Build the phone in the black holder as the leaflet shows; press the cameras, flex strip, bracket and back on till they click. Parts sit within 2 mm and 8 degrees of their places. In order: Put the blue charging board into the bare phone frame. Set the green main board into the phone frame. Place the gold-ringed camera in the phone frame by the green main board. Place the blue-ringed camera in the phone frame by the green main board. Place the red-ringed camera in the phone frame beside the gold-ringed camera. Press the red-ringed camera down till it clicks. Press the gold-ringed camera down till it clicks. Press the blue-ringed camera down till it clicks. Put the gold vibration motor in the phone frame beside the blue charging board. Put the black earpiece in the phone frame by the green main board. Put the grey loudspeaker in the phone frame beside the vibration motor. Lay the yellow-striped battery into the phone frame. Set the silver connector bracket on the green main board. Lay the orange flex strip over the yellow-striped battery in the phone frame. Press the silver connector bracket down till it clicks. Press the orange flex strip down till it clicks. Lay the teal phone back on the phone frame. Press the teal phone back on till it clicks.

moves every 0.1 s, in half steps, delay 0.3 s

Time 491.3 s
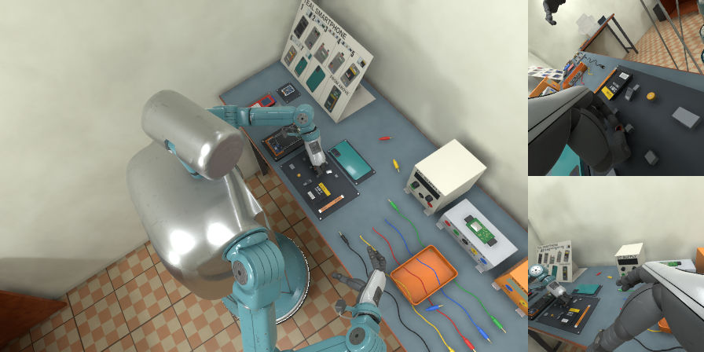C562 R515748303456557569584500554096t515488623i521606624m504606625e454752240 L494805405503600493462507592004t518467606i518441608m507457568e417756438

L502480499m500499498
L500474500
L500468500
L498468504
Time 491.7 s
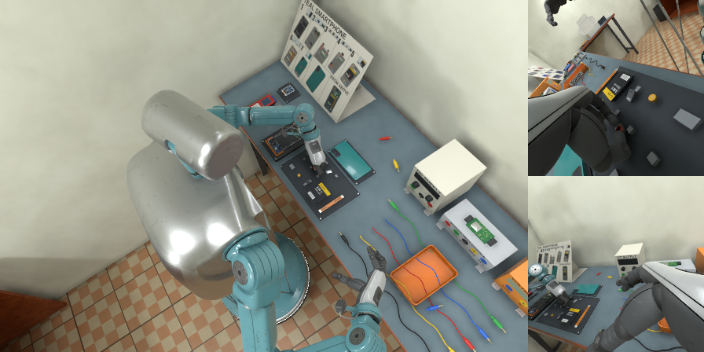C562 R515748303456557569584500554096t515488623i521606624m504606625e454752240 L494803405503600493462507592004t518467606i518441608m507457565e417756438

L494474515500498500500
L486482534500496500500
L477484560500494500500
L470484584500492500500
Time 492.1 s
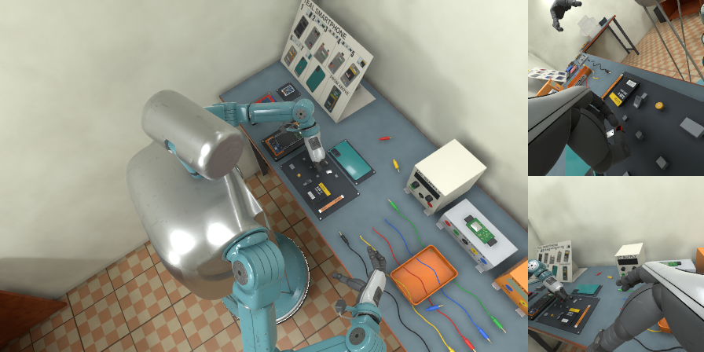C562 R515748303456557569584500554096t515488623i521606624m504606625e454752240 L494797405503600493462507592004t518467606i518441608m507456564e417755440

L464488599500490500500
L460496604500488500500
L459506605500488500500
L460512604500490500500
